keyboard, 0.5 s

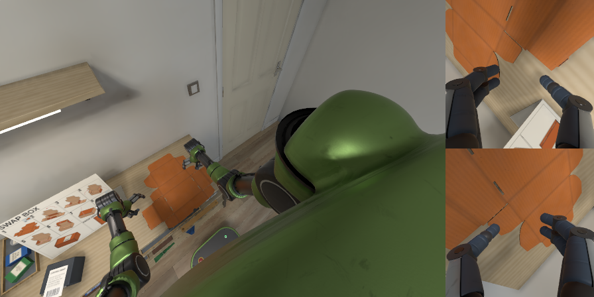R -220 914 472, -49 87 -10, -85 -50 -17, 65, tips 0 -41 145, 12 40 147, -12 40 147. L -495 914 229, 16 87 47, -28 50 -82, 64, tips 0 42 146, 12 -40 147, -12 -40 147. Base. Camera 1797, 0 83 57, 100 0 0

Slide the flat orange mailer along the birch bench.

B 24 -56 -0.7
